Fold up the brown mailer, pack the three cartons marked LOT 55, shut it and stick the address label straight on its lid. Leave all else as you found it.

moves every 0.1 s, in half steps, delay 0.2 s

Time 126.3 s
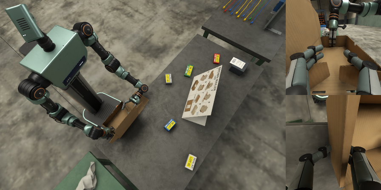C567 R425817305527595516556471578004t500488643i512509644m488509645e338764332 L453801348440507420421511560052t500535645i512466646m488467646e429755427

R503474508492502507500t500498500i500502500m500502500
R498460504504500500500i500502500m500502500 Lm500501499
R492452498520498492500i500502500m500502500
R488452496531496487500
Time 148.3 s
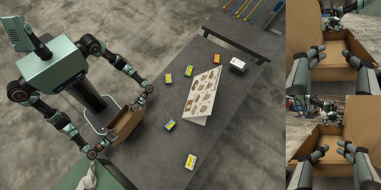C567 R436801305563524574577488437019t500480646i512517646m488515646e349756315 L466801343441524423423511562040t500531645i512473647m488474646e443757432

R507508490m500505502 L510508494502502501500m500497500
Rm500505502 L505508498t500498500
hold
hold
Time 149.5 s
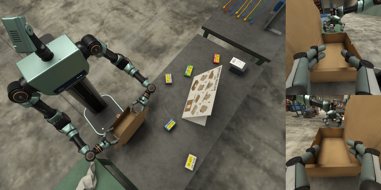C567 R435793302564528571576491435077t500453645i512544647m488550646e345759318 L469793342441525423423512563040t500529646i512473647m488471647e445755436

R452458417472518546500 L499500497
R472462405470520545500
R491466399470520545500
R504472399470520545500
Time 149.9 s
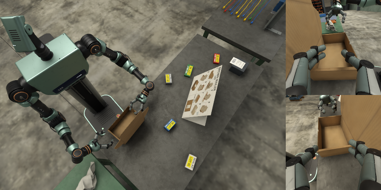C567 R422784287558562553567500426079t500451645i512547646m488548647e337760315 L469792344443527422423515562040t500529646i512473647m488472647e444755440

R516476398469520547500
R523480402469520547500
R528482406471520544500
R527488417474516538500
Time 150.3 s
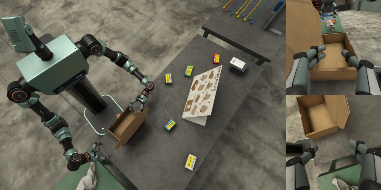C567 R423780268542585532556503417079t500451645i512547646m488548647e348753306 L469792344443527422423515562040t500529646i512473647m488472647e444755440

R523492438479512532500
R519492454483510525500
R511496474489504512500
hold
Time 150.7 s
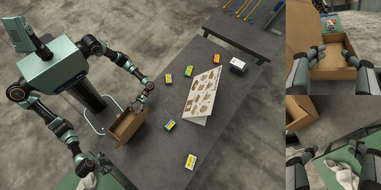C567 R428778249518598511544502410079t500451645i512547646m488548647e364740299 L469792344443527422423515562040t500529646i512473647m488472647e444755440

hold
hold
hold
hold
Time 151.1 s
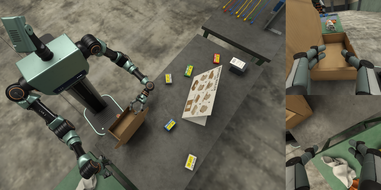C567 R430777245513599506542500409079t500451645i512547646m488548647e368736298 L469792344443527422423515562040t500529646i512473647m488472647e444755440

R496498503
hold
R495498502
hold
hold
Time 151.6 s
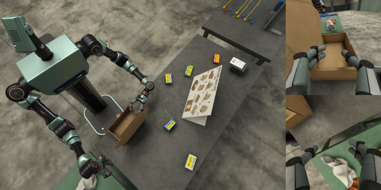C567 R429777246513599506543500410079t500451645i512547646m488548647e368737298 L469792344443527422423515562040t500529646i512473647m488472647e444755440

hold
B501503504
B504510512
B507519521
R506498505499502502500 B510527530
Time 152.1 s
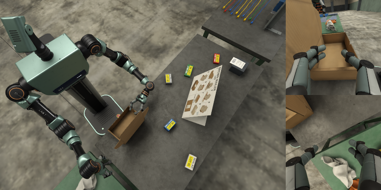C567 R431777246513599507543500410079t500451645i512547646m488548647e371737299 L469791345444527422422515561040t500529646i512473647m488472647e445755442

B513534539
B515541547
B516547553
R498496504 B518553560
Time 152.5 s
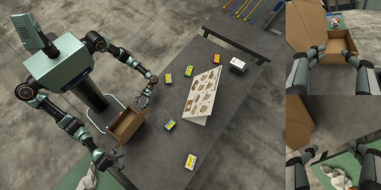C567 R458777259512599508551500414079t500451645i512547646m488548647e395737307 L486792361452527417416515553040t500529646i512473647m488472647e453755457

B519558566
B520562571
B521564573
B522566576
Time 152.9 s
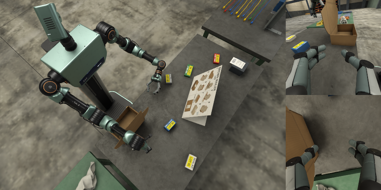C567 R502777291510599510566500425079t500451645i512547646m488548647e434737327 L512792396468527409408515537040t500529646i512473647m488472647e461755486

B522567577
B521567576
B521567577
B521564574
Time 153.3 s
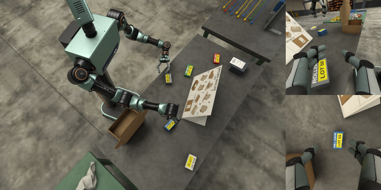C567 R549777340508599512582501442079t500451645i512547646m488548647e474737360 L534792445489527404402515515040t500529646i512473647m488472647e464755521

B520561570
B519557565
B518553560
B516547554
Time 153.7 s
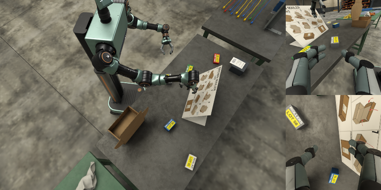C567 R581777396505599513592500461079t500451645i512547646m488548647e503737397 L544792495510526404401515494040t500529646i512473647m488472647e460755552

B514539545
B512532538
B509524529
B506517520
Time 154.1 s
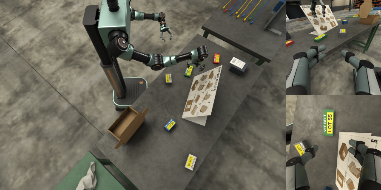C567 R596777439503599513597500476079t500451645i512547646m488548647e518737425 L545792531525526407403515478040t500529646i512473647m488472647e453755573

B503509510
hold
hold
hold
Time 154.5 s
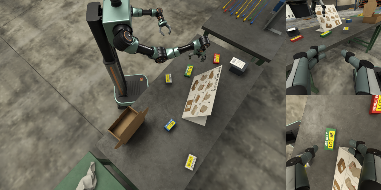C567 R600777453502599513598500481079t500451645i512547646m488548647e521737433 L543792543530526408405515474040t500529646i512473647m488472647e451755578

hold
hold
hold
hold
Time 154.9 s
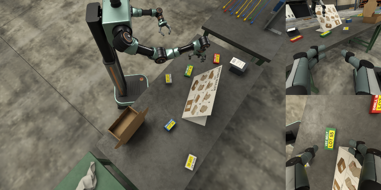C567 R600777452502599514598500480079t500451645i512547646m488548647e521737433 L543792542530527408405515474040t500529646i512473647m488472647e451755578

hold
hold
hold
R489520495500504500500
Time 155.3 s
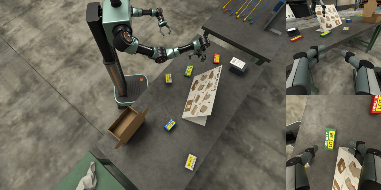C567 R600777452502599514598500480079t500451645i512547646m488548647e521737433 L543792542530527408405515474040t500529646i512473647m488472647e451755578

R479544489503510499500
R470564485503514499500
R470572485503516499500
R473574486503514499500
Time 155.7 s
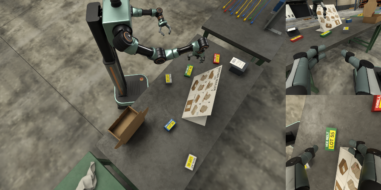C567 R597784451503599514597500476079t500451645i512547646m488548647e516742432 L543792542530527408405515474040t500529646i512473647m488472647e451755578

R480568490504512497500
R487556495503510499500
R492540498501508498500
R495522497501506498500
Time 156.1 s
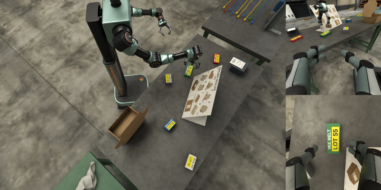C567 R592799449505599516594500466079t500451645i512547646m488548647e510748430 L543792542530527408405515474040t500529646i512473647m488472647e451755578

hold
hold
hold
hold
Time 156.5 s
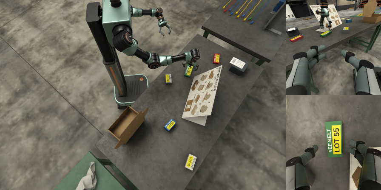C567 R592803449506598516593500463079t500451645i512547646m488548647e509749429 L543792542530527408405515474040t500529646i512473647m488472647e451755578

hold
hold
R499496497
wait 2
R498498499
hold
R499510502t500505500i500495500m500495500
R504530506500498500500
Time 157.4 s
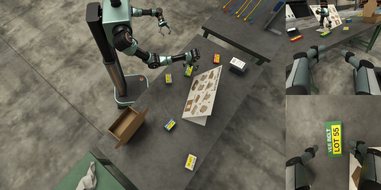C567 R592803449506598516593500463079t500451645i512547646m488548647e509749429 L543792542530527408405515474040t500529646i512473647m488472647e451755578

R505546507i500495500m500495500
R504554505t500503500i500495500m500495500
R502548501t500504500i500495500m500495500
R498538499t500505500i500495500m500495500
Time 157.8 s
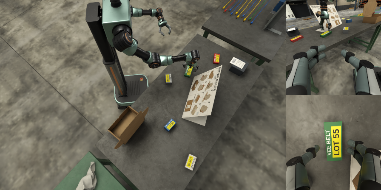C567 R593811450506599516593500464070t500456645i512542646m488543647e511747430 L543792542530527408405515474040t500529646i512473647m488472647e451755578

R498524499t500505500i500495500m500495500
R496510498t500505500i500495500m500495500
Rt500505500i500495500m500495500
Rt500505500i500495500m500495500
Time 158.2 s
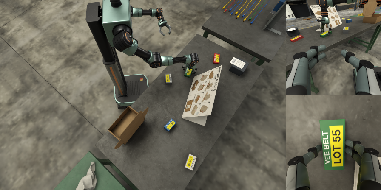C567 R593818450506598516593500464060t500461645i512537646m488538647e512746430 L543792542530527408405515474040t500529646i512473647m488472647e451755578

Rt500505500i500495500m500495500
Rt500501500i500499500m500499500
Rt500508499i500494499m500494499
Rt500516497i500488498m500488498
Rt500521495i500484497m500484497
hold
Rt500521494i500483496m500483496
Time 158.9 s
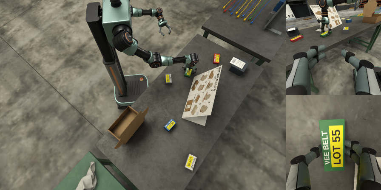C567 R593818450506598516593500464049t500467646i512533647m488533647e511747430 L543792542530527408405515474040t500529646i512473647m488472647e451755578

R491488491500504500500 L484498496
R477468479500512500500 L458498494
R459450466500520500500 L440498494
R437444457500526500500 L440496494
R420446450500530500500 L455496495
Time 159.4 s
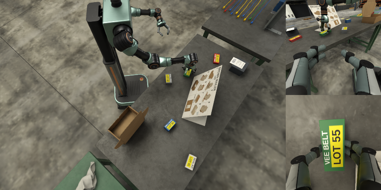C567 R589813446507599516590500456049t500467645i512533646m488533647e505752428 L537792541530527408405515474040t500529646i512473647m488472647e444753581

R410452447500532500500 L479498496
R407460444500534500500 L495498497
R405468445501534503500
R399472446501534503500
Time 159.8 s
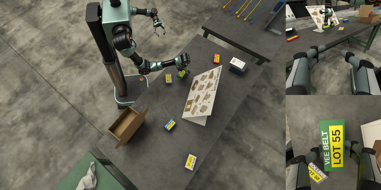C567 R570802435512598513577499436049t500467645i512533646m488533647e486761420 L531792541530527408405515474040t500529646i512473647m488472647e439751582

R397474447500534500500
R397478447500534500500
R398482448501534503500
R404484451501532503500
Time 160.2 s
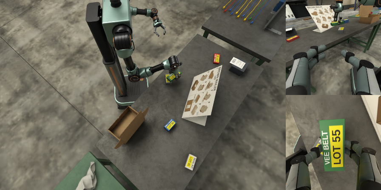C567 R549797424515598510558499419049t500467645i512533646m488533647e465763405 L531791541530527408405515474040t500529646i512473647m488472647e439751582

R414486456500528500500
R426490465500524500500
R442494473502518501500
R460496482502512501500
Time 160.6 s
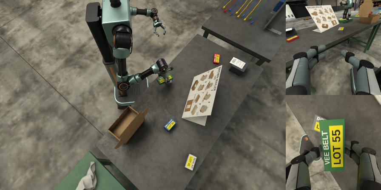C567 R530794414517598506540499408049t500467645i512533646m488533647e448754383 L531791540529527408405515474040t500529646i512473647m488472647e439751582

R479496492
hold
R500498500499500502500
hold
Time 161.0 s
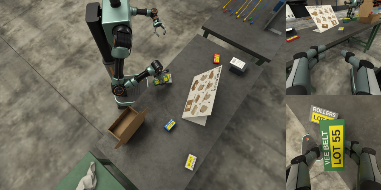C567 R525794412517598506535500406049t500467645i512533646m488533647e445748374 L531791540530527408405515474040t500529646i512473647m488472647e439751582

hold
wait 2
L497498501
hold
L497498501
